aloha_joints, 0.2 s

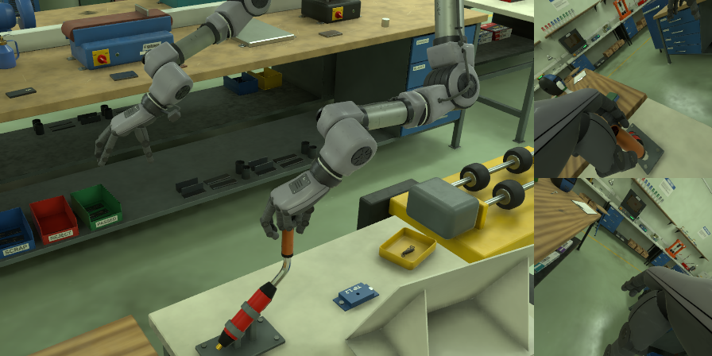R joints 50 -13 22 140 34 -139, 705 -47 1014, 14 -7 -99, 98 -15 15, 96, tips 15 -12 123, 26 105 124, 5 106 125, -16 106 122, -40 102 103. L joints 5 26 87 43 -57 -19, 508 398 1015, 1 -8 -100, -97 26 -4, 37, tips 14 -20 124, 23 -71 125, 5 -73 125, -12 -41 60, -28 -39 54. Torso joints 714. Camera 1009 1249 1685, -41 -77 -49, -88 47 0
[0.093, 0.461, 1.526, 0.743, -0.994, -0.336, 0.38, 0.014, -0.020, 0.124, 0.023, -0.071, 0.125, 0.005, -0.073, 0.125, -0.012, -0.041, 0.060, -0.028, -0.039, 0.054, 0.869, -0.223, 0.387, 2.439, 0.599, -2.433, 1.00, 0.015, -0.012, 0.123, 0.026, 0.105, 0.124, 0.005, 0.106, 0.125, -0.016, 0.106, 0.122, -0.040, 0.102, 0.103, 0.714]

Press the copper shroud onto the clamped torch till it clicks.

[0.087, 0.477, 1.566, 0.743, -1.018, -0.307, 0.56, 0.015, -0.011, 0.124, 0.024, -0.082, 0.125, 0.005, -0.082, 0.125, -0.012, -0.040, 0.065, -0.028, -0.038, 0.058, 0.871, -0.223, 0.384, 2.437, 0.598, -2.430, 1.00, 0.015, -0.012, 0.123, 0.026, 0.105, 0.124, 0.005, 0.106, 0.125, -0.016, 0.106, 0.122, -0.040, 0.102, 0.103, 0.714]
